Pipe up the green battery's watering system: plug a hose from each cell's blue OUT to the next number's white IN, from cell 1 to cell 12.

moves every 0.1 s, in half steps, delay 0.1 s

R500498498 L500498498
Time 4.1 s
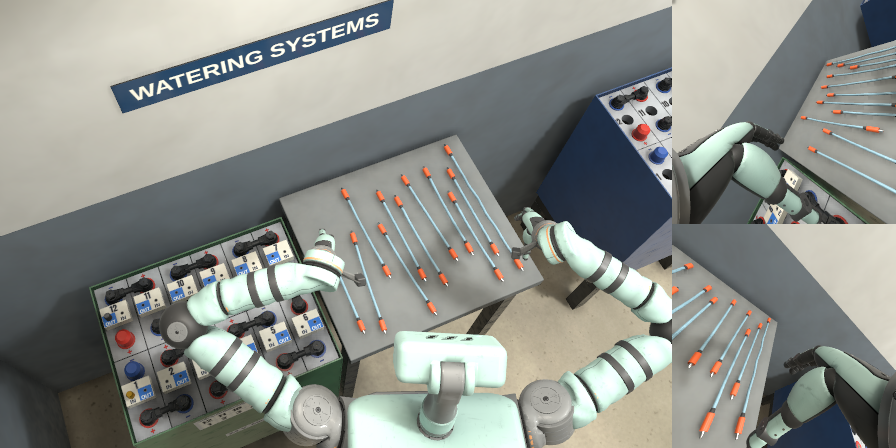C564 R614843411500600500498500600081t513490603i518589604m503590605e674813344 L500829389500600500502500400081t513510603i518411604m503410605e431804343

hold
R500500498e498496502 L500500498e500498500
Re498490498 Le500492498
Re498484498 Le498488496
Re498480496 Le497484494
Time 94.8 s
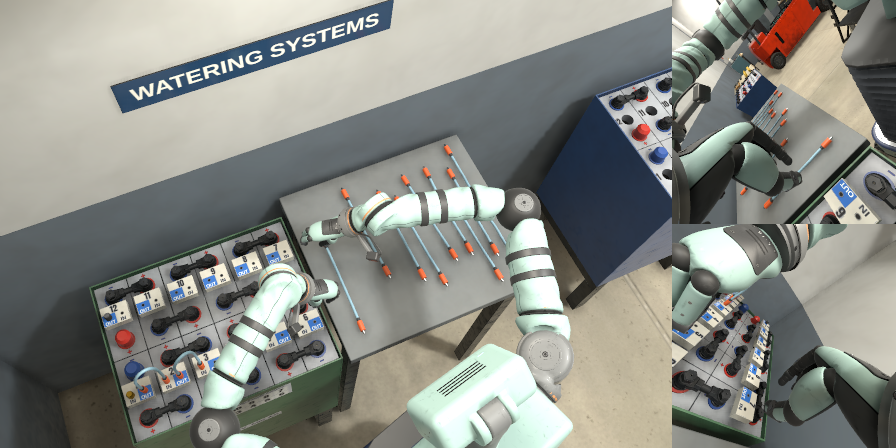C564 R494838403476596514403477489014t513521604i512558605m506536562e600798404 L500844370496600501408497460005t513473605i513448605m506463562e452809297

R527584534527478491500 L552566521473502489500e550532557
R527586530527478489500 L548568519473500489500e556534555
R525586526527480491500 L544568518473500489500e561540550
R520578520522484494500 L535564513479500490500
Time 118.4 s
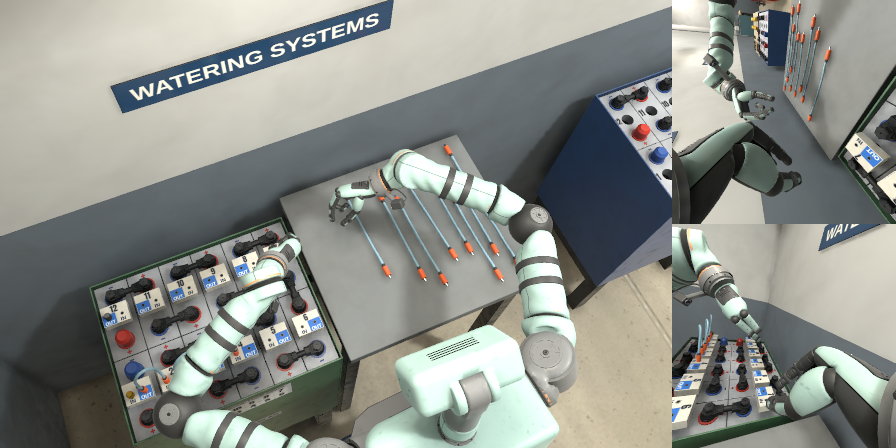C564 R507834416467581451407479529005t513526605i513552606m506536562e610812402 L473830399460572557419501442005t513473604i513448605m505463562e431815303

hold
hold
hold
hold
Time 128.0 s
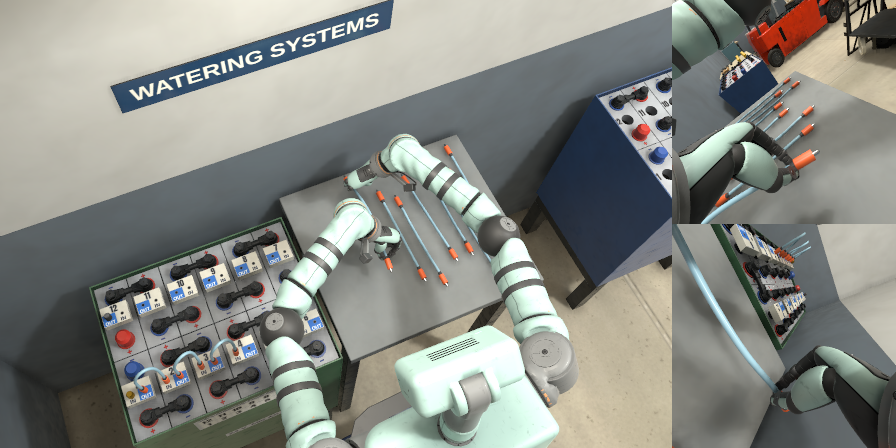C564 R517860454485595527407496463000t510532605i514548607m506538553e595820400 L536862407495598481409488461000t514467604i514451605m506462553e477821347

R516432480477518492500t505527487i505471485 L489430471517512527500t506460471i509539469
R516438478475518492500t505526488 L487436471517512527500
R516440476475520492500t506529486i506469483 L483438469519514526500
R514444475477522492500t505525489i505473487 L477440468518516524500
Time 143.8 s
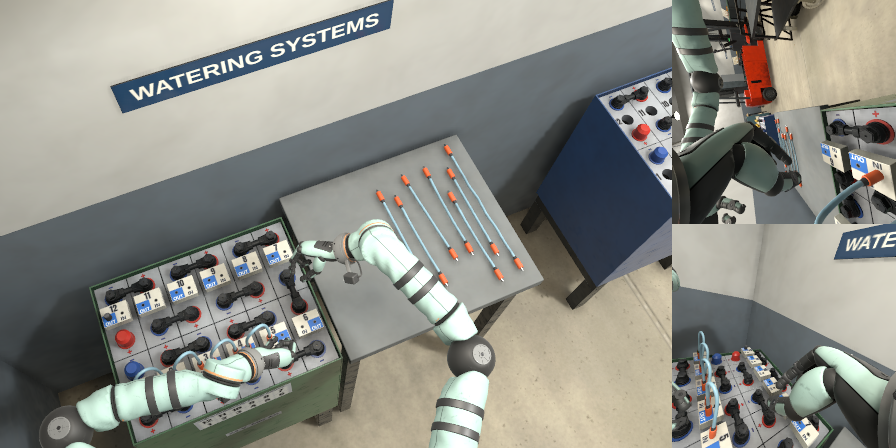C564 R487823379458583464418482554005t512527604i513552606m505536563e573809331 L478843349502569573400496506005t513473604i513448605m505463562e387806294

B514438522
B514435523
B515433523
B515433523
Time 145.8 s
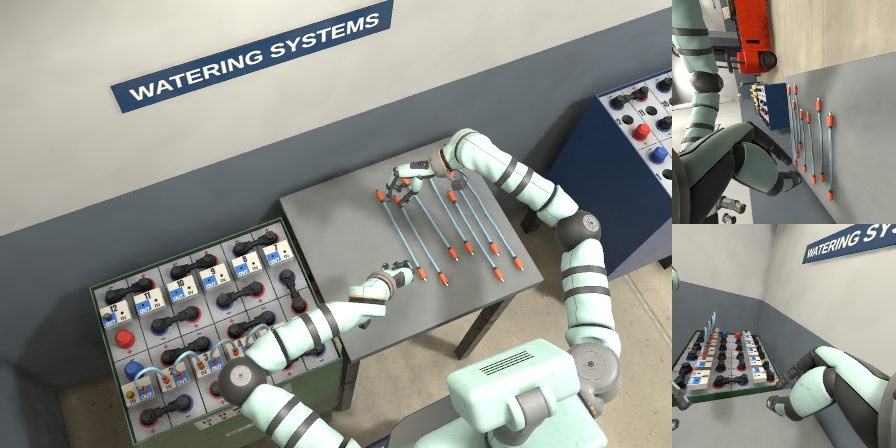C564 R538823424468583455407482532005t512527604i513552606m505536563e633809397 L537842392484569571402496482005t513473604i513448605m505463562e461806317

hold
R502496498
hold
hold
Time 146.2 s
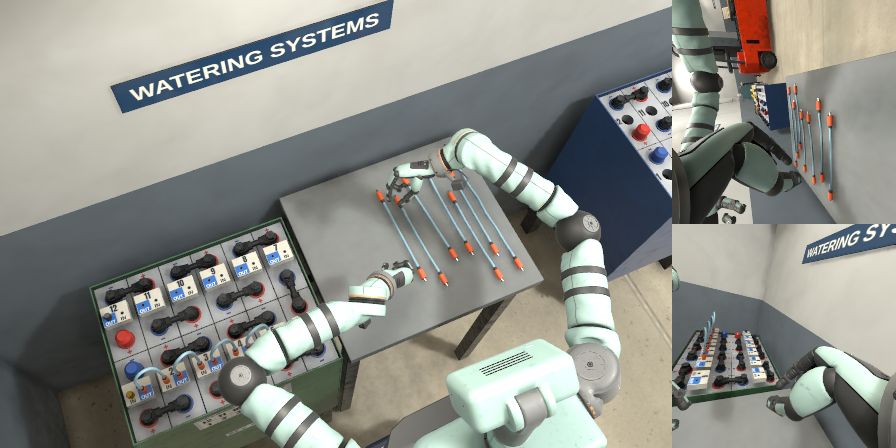C564 R539823424468583455407481532005t512527604i513552606m505536563e633809397 L537843392484569571402496482005t513473604i513448605m505463562e461806317

hold
R502498498502500500500 L502498500
R507500505508496499500 L515498507492500497500
R511502515516490498500 L529498513483498492500
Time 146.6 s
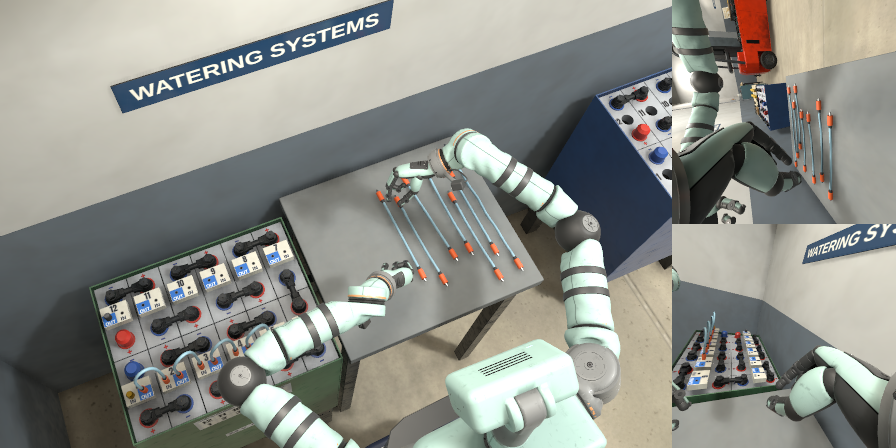C564 R539823424468584455407481532005t512527604i513552606m505536563e633809397 L537843392484569571402496482005t513473604i513448605m505463562e462806317

R516512521524486498500 L538502522477496486500
R518522522530482497500 L543508526472494485500
R516530523530482497500 L543512524470494483500
R516536521530482497500 L538514522470492483500
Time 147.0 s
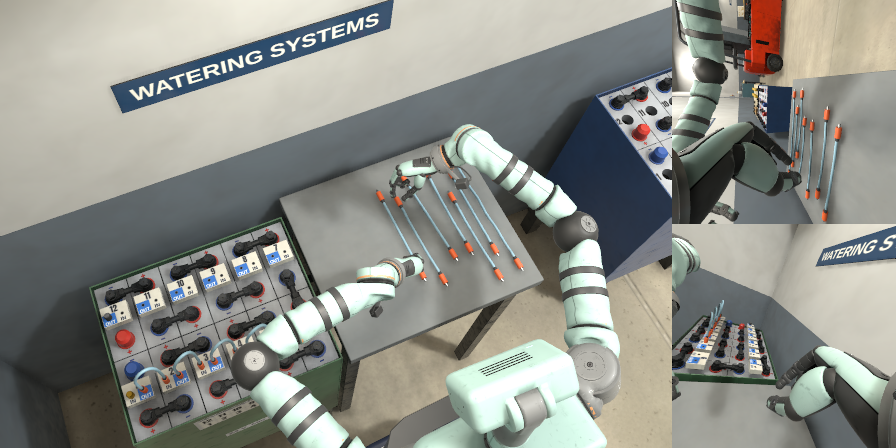C564 R542826429473590467404478519005t512527604i513552606m505536563e632810397 L545844397489581558402502479005t513473604i513448605m505463562e469804325

R514540517532482497500 L534518521468490485500
R514542517532484497500 L534520519469490487500
R513546515530484497500 L532522517471490487500
R511548515530482497500 L530524517469488487500
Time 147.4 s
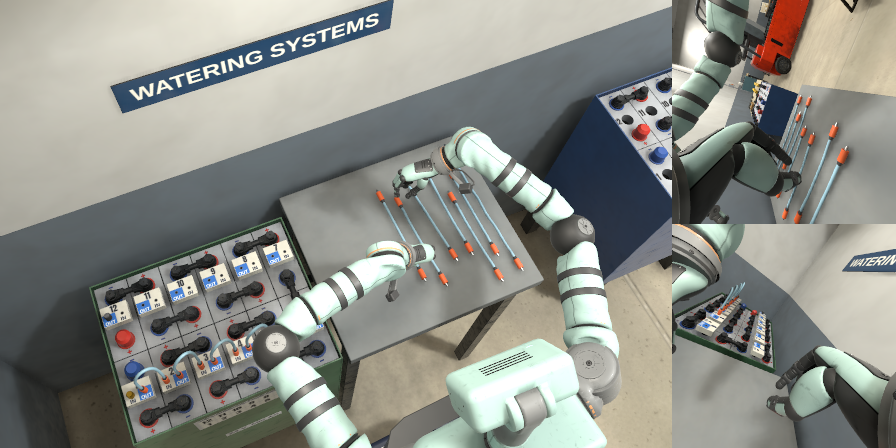C564 R546837435478597488402478499005t512527604i513552606m505536563e633816397 L554850402497594533405507470005t513473604i513448605m505463562e480806334

R511550515530482497500 L528526517469488487500
R511554513530484497500 L528528515469490489500
R509556511530484499500 L527530513469490489500
R511558511532482499500 L525532514469490491500
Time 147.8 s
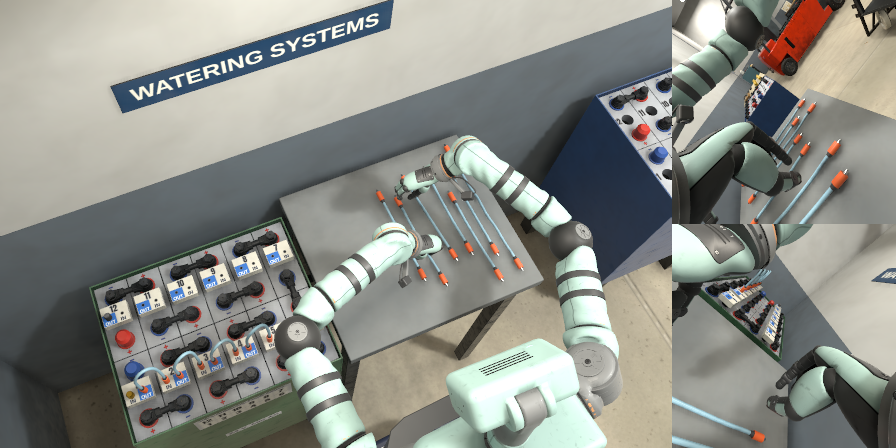C564 R548848439480598505403481483005t512527604i513552606m505536563e633821396 L560856405504599511408508462005t513473604i513448605m505463562e488810339

R511560513532482497500 L523536512467490493500
R509560513530484497500e499530494 L523538510467490493500
R507558511528484497500e499528492 L521538508471492495500
R507554509526486498500 L519538506476496496500
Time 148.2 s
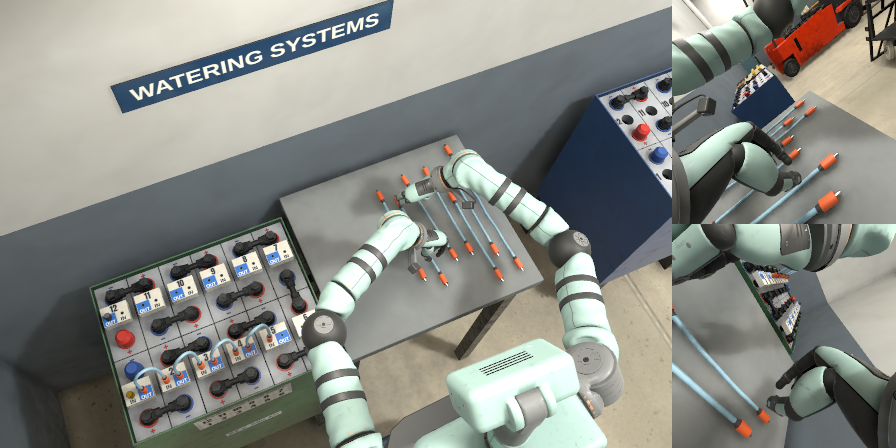C564 R551864444479594527407490465005t512527604i513552606m505536563e635830394 L567866408511598483412502453005t513473604i513448605m505463562e505818344

R505544508518490498500 L514532501484502498500
R502532504510494499500 L510526497492506499500
R502520502506496499500 L506518495496506500500
R500510500504498500500 L501510494498504500500
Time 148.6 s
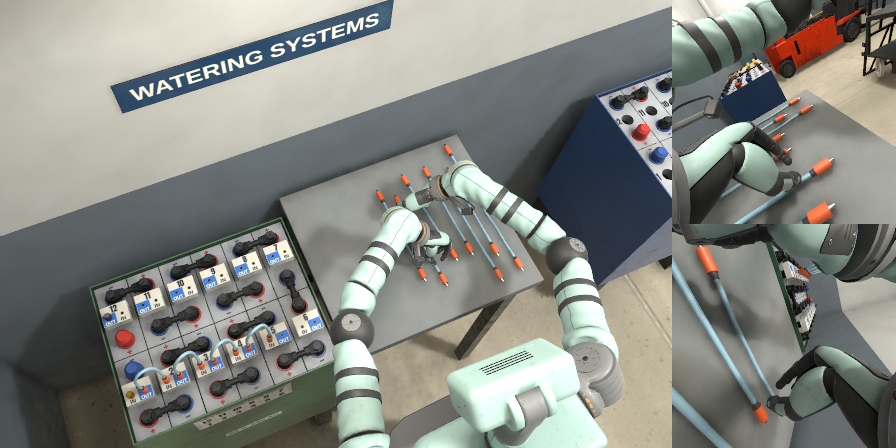C564 R552874446478590537410495458005t512527604i513552606m505536563e635835393 L570873408512595471411498455005t513473604i513448605m505463562e517822345

R500504498 L499502494
R500500496502500500500 L500500496
L500498496
hold
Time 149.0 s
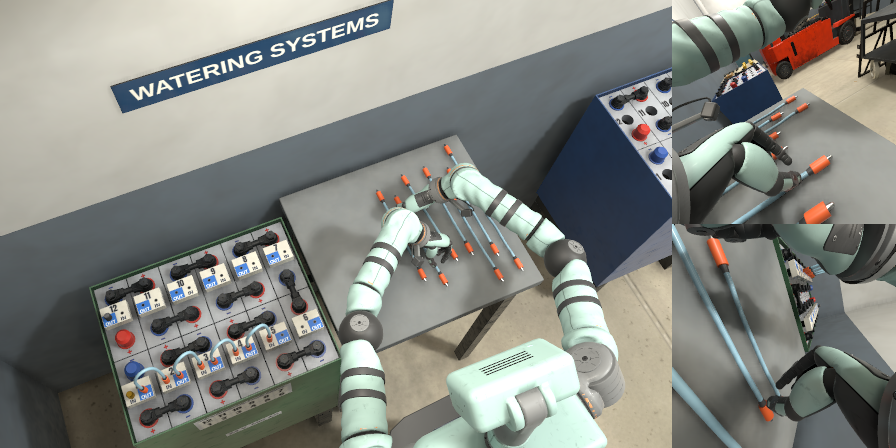C564 R552875447477590538410496457005t512527604i513552606m505536563e635835392 L570875408512595471410498456005t513473604i513448605m505463562e518823345

hold
hold
hold
L497494492
hold
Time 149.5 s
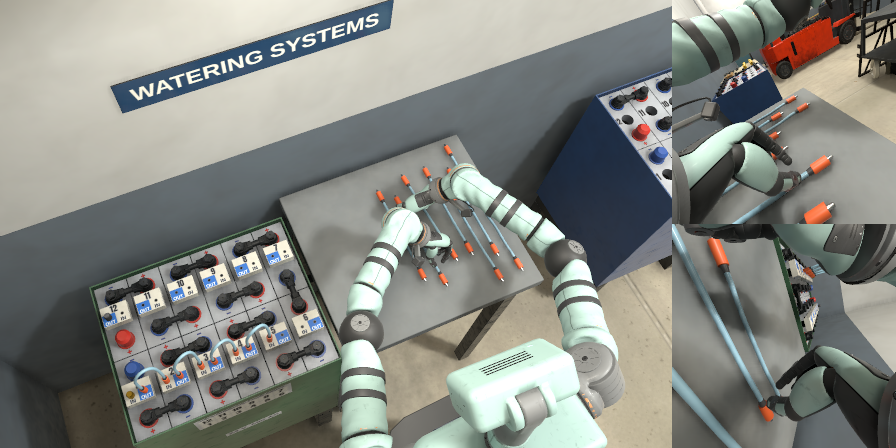C564 R552875447477590538410496457005t512527604i513552606m505536563e635835392 L571875408512595471410498456005t513473604i513448605m505463562e518823345

R498496496
L497496494
hold
hold
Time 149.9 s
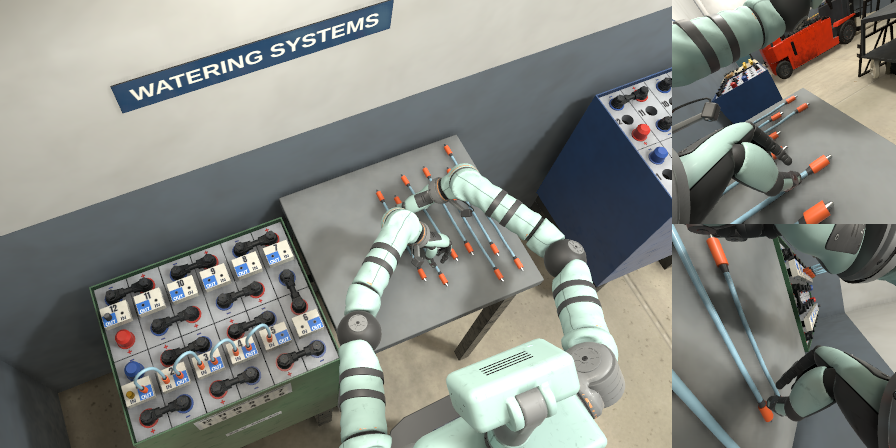C564 R552875447477590538410496457005t512527604i513552606m505536563e635835393 L570874408512595471410498456005t513473604i513448605m505463562e517823345

R493512511 L504516483500502500500
R488528523500498500500 L510534475
R489528515 L506532481
R494520505 L501522490
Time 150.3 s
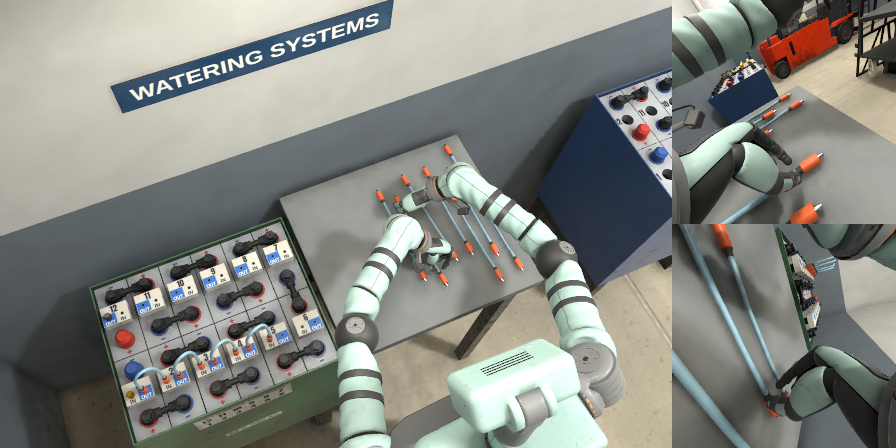C564 R550880450477590537410495456005t512527604i513552606m505536563e630836392 L572880405511595470410497457005t513473604i513448605m505463562e516825344

R498512498502500500500 L499514492
R500506496 L499506494
R500502498 L499502494
hold
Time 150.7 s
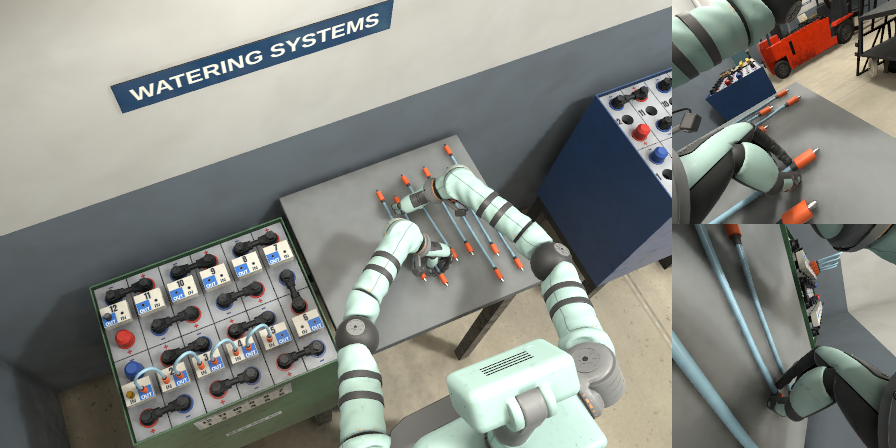C564 R550883451477590538410496456005t512527604i513552606m505536563e627838392 L572882405512595471410498457004t513473604i513449605m505463562e516827344

hold
R500500498t502500501
hold
hold
R500502498t502502500i500496500 Lt500501500i500499501
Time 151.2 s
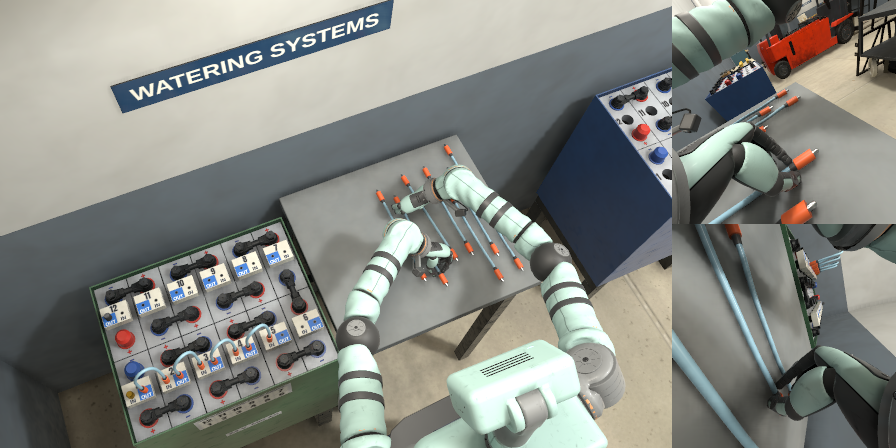C564 R550883451477589538410496456004t512528605i513552606m505536563e627838392 L572882405512595471410498457004t513473604i513449605m505463562e517828344

R500504498t501506500i500494500
Ri500494500
Rt502506500i501493499
Rt502506498i501493498
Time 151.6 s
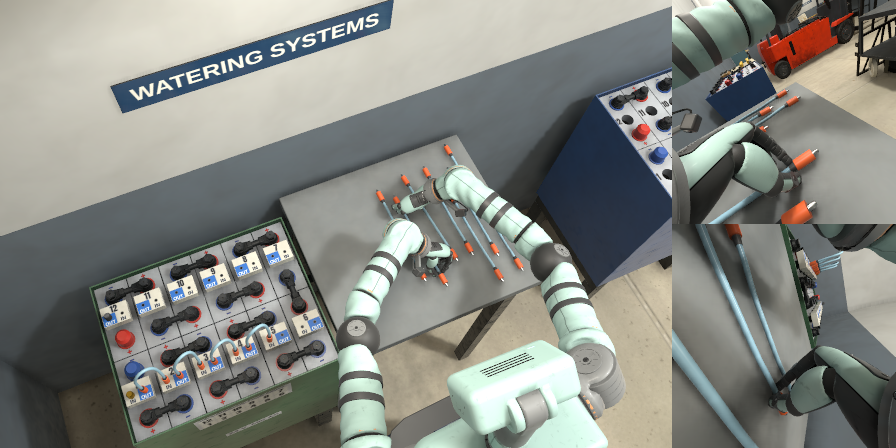C564 R550883450477589538410496456000t511530605i513548606m505536563e627838392 L572882405512595471410498456005t512474604i513449606m505463562e517828344

Rt503514495i503485495m500500498 Lt500499500
Rt504521492i504478491m501500497 L498504496498502502500
Rt503522491i504477490
R502502498t503522491m500500497 Li499498500
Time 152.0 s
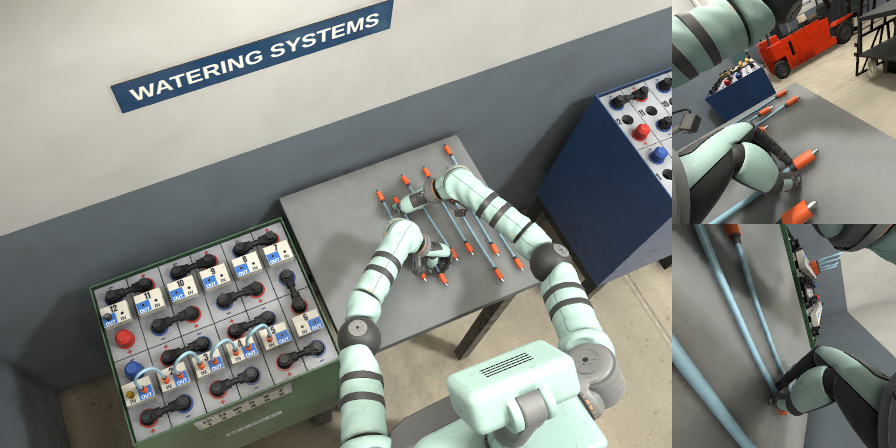C564 R549882450477589538410495456000t512530605i514547606m505536560e627838392 L572882405511595470410497457004t513473604i513449606m505463562e518827344

R502496500m500500497
R502486500
R500478498m500500497
R500478496t502516494i502484493
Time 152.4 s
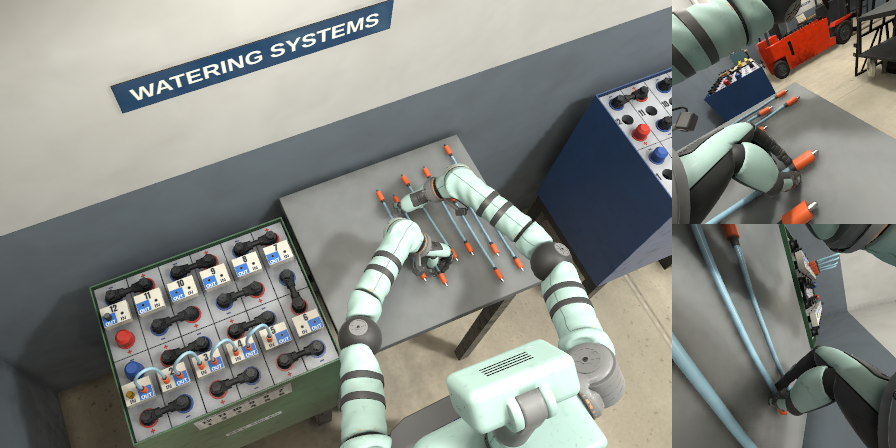C564 R550881451477590538410496456000t512530605i514546606m505536557e627837392 L572882405511595470410497457004t513473604i513449605m505463562e518827344

R500484496t502512497i502489496m500500497 Li499497501
Lt500501500
Ri500488496m500500498
Rm500501498
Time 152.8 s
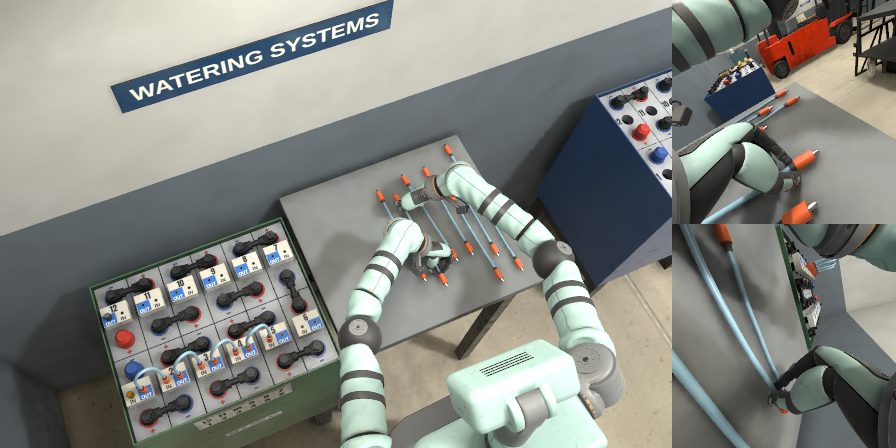C564 R550879451477590538410496456000t512531605i515548607m505537554e628836392 L572882405511595470410497457004t513473604i513449605m505463562e518827344

Li499496500
hold
Lt500499500i499497501
Lt500495500i500502501
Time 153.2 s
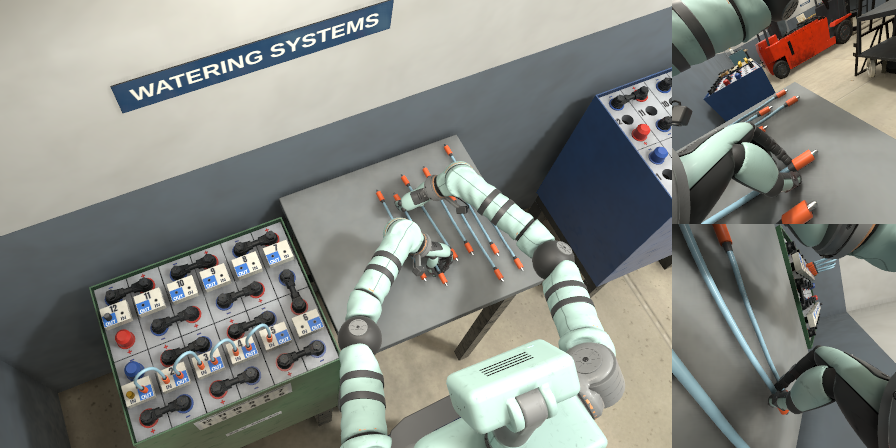C564 R550879451477590538410496456000t512530605i514547607m505538553e628836392 L572882405511595470410497457005t513473604i513448605m505463562e518827344

L498504498
Lt500495500i500505500
Lt500498500i500503500
Lt501492497i501508497m500500499
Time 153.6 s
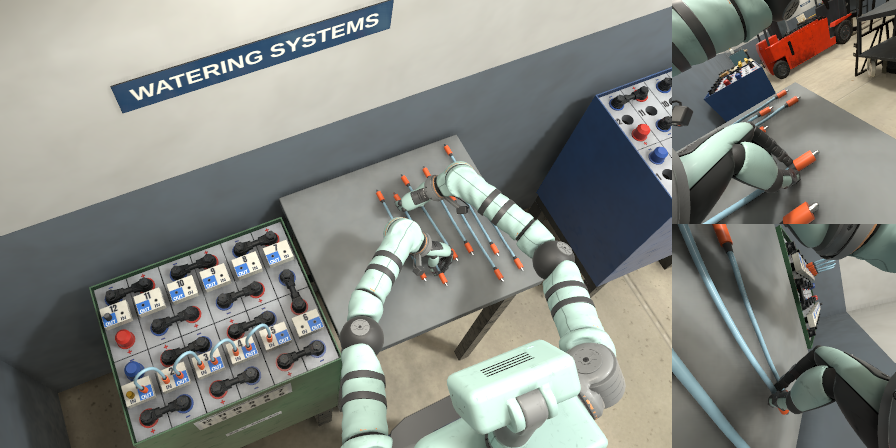C564 R550879450477590538410496456000t512530605i514547607m505538552e628836392 L572882405511595470410497457000t513470605i513451606m505463562e519827344

Lt502484494i503516494m500500497
Lt502479492i504520491
Lm500500497
L497502494m500500497
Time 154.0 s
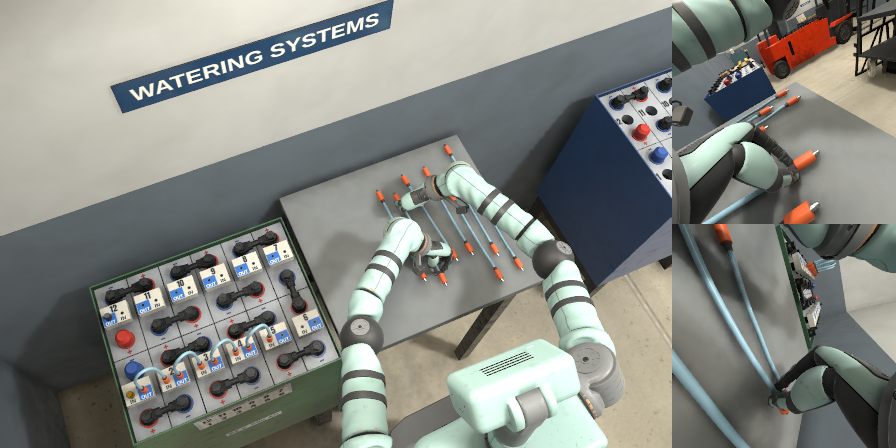C564 R550879451477590538410496456000t512530605i514547607m505538552e628836392 L572882405511595470410497457000t513469604i514453605m505463560e519827344

L497498494
L497494494m500500497
L497490494
L497488494t502484493i503517493m500500498
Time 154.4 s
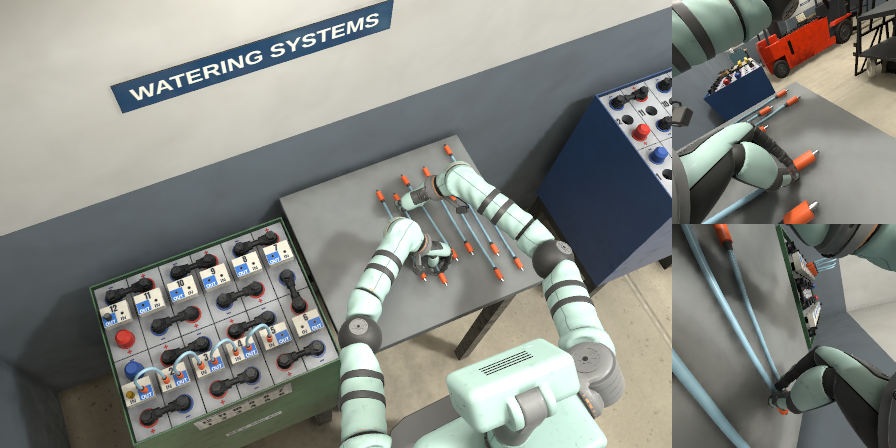C564 R550879451477590538410496456000t512530605i514547607m505538552e628836392 L572882405511595470410497457000t513469604i513452605m505463556e517827344

Lt501489496i502511496m500500498
Lt501491497i502509497m500500498
Lm500500498
Lm500499498
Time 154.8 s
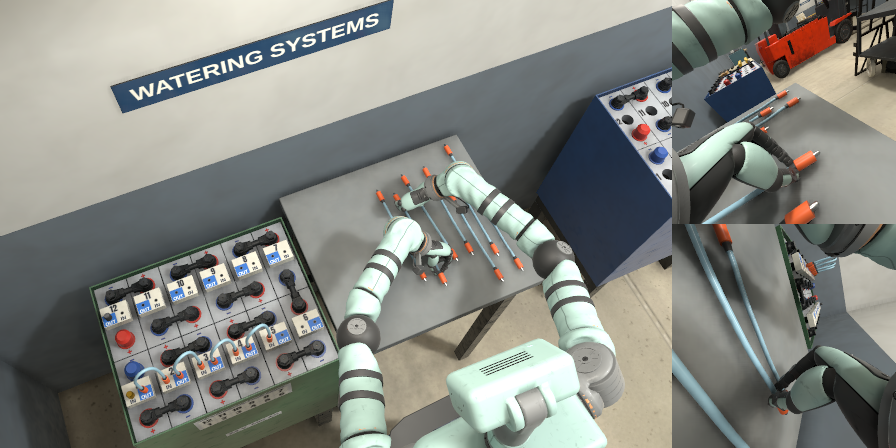C564 R550879451477590538410496456000t512530605i514547607m505538552e628836392 L572881405511595470410497457000t513469605i514452606m505463554e517827344

hold
R500494496t502516495i502484494m500500501 L500494496t500488496i501512496
R500484496t503523491i504477490 L499484494502500500500t502481492i503519491m500500501
R500470498498500498500t504526488i505474487 L497470494502500502500t502477490i504522489
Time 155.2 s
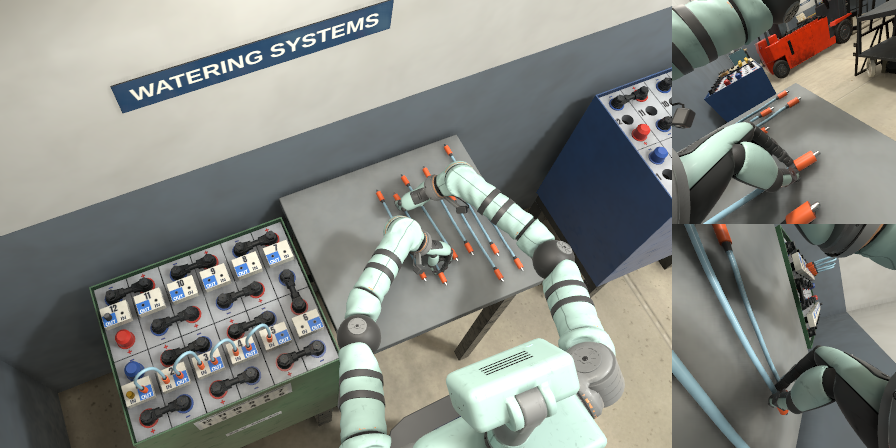C564 R550878451477590538410496456000t511531605i513547606m505537553e628836392 L572881405511595470410497457000t513469605i514452606m505462553e517827344

R498456498494502497500i505473487 L495456494505502506500m501500500e484468504
R496444498489506495500m500500499 L489444491507504509500m500500499
R496436498485514493500 L476434484512512517500t503475489i505524488
R494432499481522492500 L464428479514520523500t504471485i506528484
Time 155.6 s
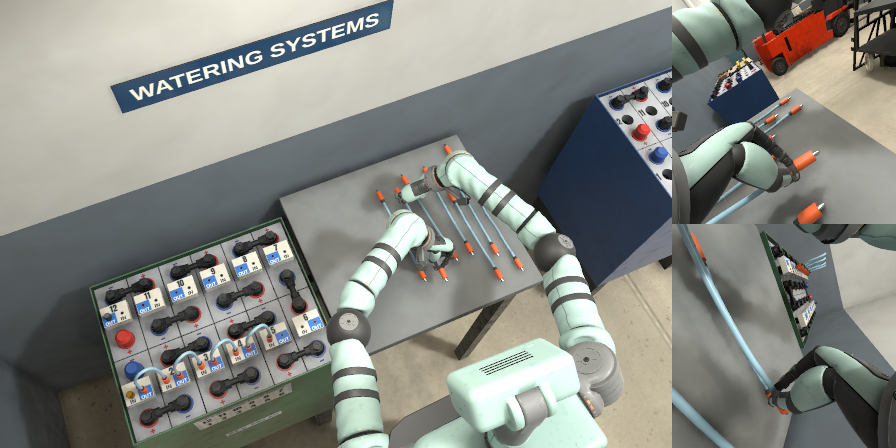C564 R550869451481592533409496459000t512531605i514546606m505538553e627831394 L570871405504597474409493459000t513469604i513453605m506462553e512820345

R492438497479524490500 L456434478514524523500t504467481i507532480
R491446495479526492500 L450446479514524523500t505463477i508535476
R489454491479526494500 L446454477516522525500t506460474i509538472
R489460489479526494500 L444458477518522524500t507458469i510541467e458454486
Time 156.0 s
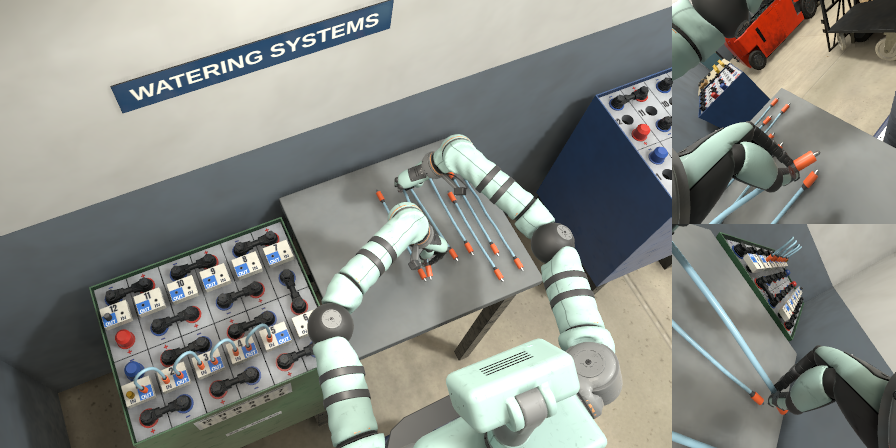C564 R548857451492598521402497478000t512531605i514546606m505537552e624822396 L559858401483598487405481474000t513468604i514452605m505462553e502809344

R487466485479526494500 L442464478518522522500t507458469e458458484
R484470483480528496500 L438468478520520522500
R482474480478528498500e482476502 L436472478522520522500
R478476476478528498500 L431476476522520520500
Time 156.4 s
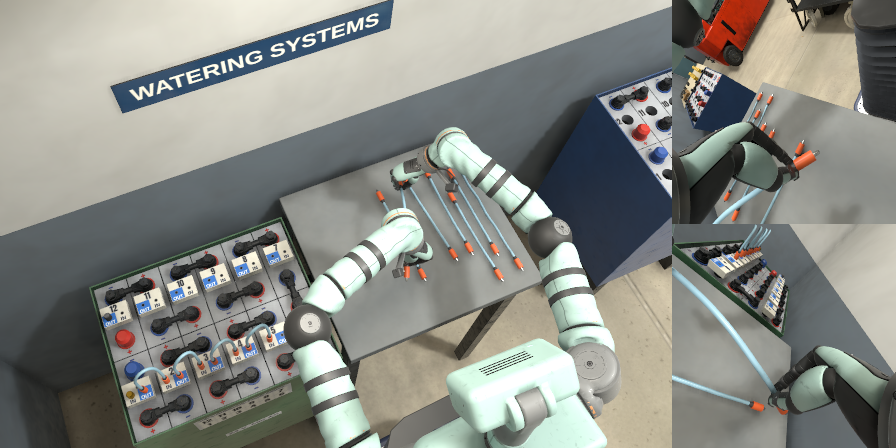C564 R545850447499600503400498502000t512531605i514546606m505537552e620814397 L544850397464593509407466485000t513467604i514452606m505462553e489797338

R475480472478528500500t504529487i505472486 L427482475522518520500
R471486467478528502500t504526488i505474487 L423486473524518518500
R462492455480526502500t505531485i506470484 L418490464521516514500
R452494442482522504500t505536481i507466479 L415494452519512512500
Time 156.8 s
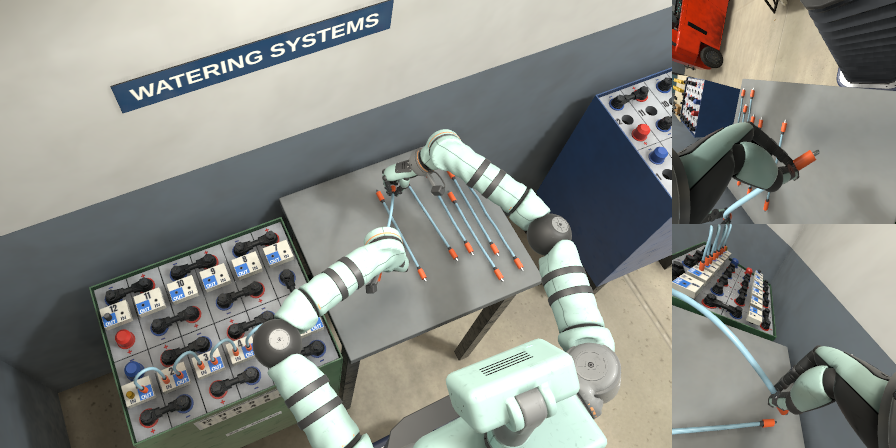C564 R539847441497599488402500521000t512530605i514546606m505537552e619812397 L530848392456585528410457490000t513467604i514452606m505462553e478795331

R447496429482520504500t506539477i508463475 L414498442521510510500
R446496421480518504500t508542473i510460470 L415500436525506510500
R446496419477520508500t508545469i511457466 L415498436529504511500
R448496419475522510500t508547466i511456463 L416498440531504511500
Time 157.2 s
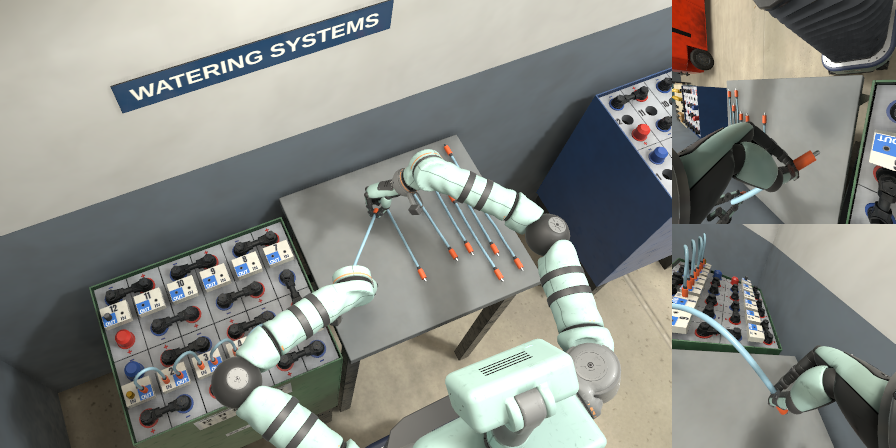C564 R527847425492596475407501536000t512531605i514545606m505537552e618812397 L511847380452575546413452487000t513467604i514452606m505462553e461796314

R456498420475522510500t509546466e494500501 L423500447533502507500
R460498423475522512500 L431502452535500505500
R465498429475522514500 L440500458532498503500
R467498433475522514500 L446500465532498501500
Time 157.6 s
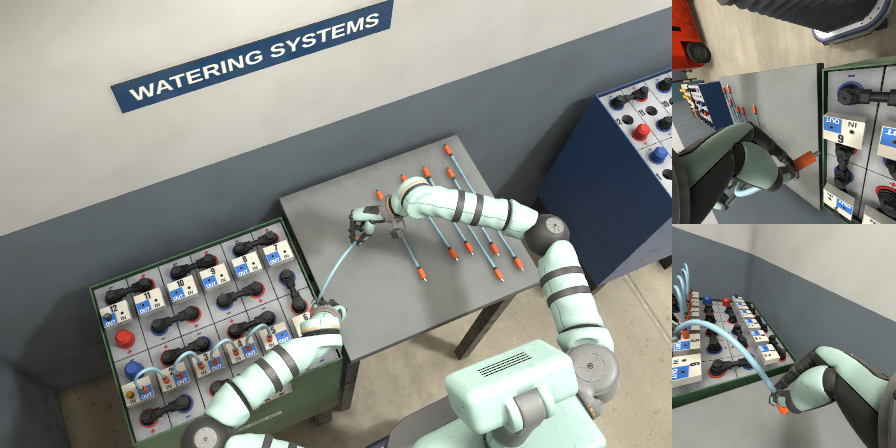C564 R515847406476588458415502553000t512532605i513547606m505537552e618813397 L492847369449556565415453474000t513467604i514452606m505462553e447800282

R470500437477522514500 L455502472530496499500t506460473i509540470
R470502441479520516500t509545467 L464502477528496497500t505466480i508535478m500500499
R473502444481518516500 L470502483525496494500t504472486i506529484m500499498
R473504446483518514500 L477502486523496492500t502478490i504524489
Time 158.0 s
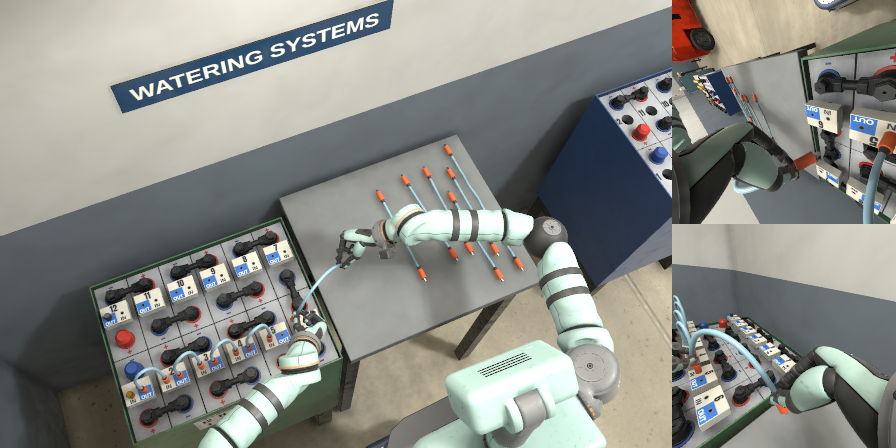C564 R508847392460577450424502565000t512532605i513547606m505537552e618816396 L483848364449543575415463463000t513468604i513452606m505462552e446801265

R473504450483518514500 L483504490521494492500m500499500
R473506452485516515500t508543471i511456467 L485504491519494492500t502477490m500501501
R473508454488516517500t506538478i509461475 L489504491519494490500
R471508453488518517500t505532484i507467482m500501499 L491506491517494488500
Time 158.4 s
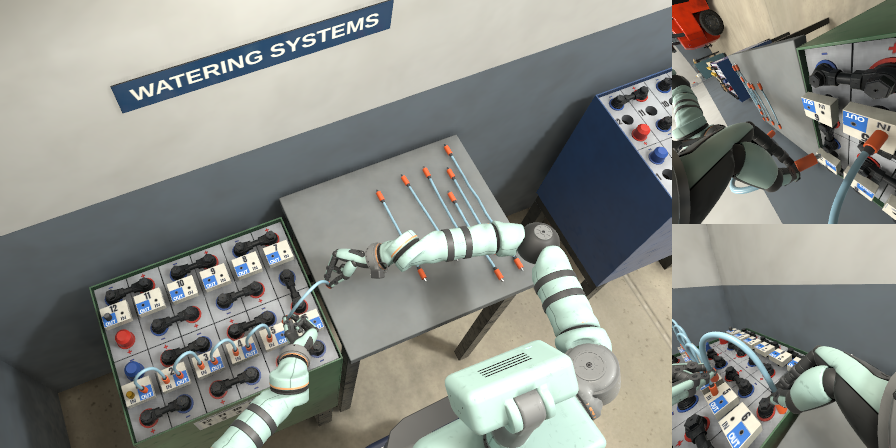C564 R501849383447567448432502573000t512532605i513547606m505537552e615820396 L480849362448536578414474455000t513469605i514453606m505462552e447803259

R469510453488518517500t504525489i505473487 L493510491517492486500
R470514455488518519500t505531485i507469483 L493512491517492486500
R470520457488520521500t506535481i508465479m500500501 L495516490517492484500
R472524462490520521500t507539477i509462475 L495520490512490483500e502540480
